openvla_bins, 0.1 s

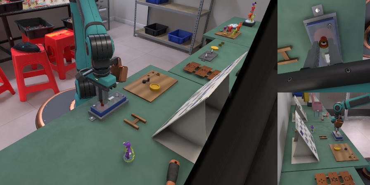R -146 28 828, -6 82 57, -79 -39 48, 20. Camera 570, 6 -82 -57

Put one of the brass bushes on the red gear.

128 129 129 128 128 128 1
